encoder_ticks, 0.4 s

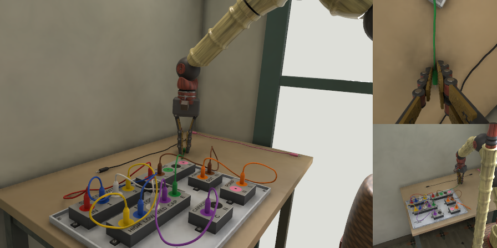R joints -4 43 8 80 0 49 53, 724 45 20, -1 0 -100, 76 65 -1, 9. Torso joints 140. Camera 107 736 316, 65 -73 -22, -74 -67 6
2007,2540,2136,2960,2050,2605,2652,9,140

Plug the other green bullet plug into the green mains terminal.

2008,2485,2098,2942,2106,2749,2664,0,140
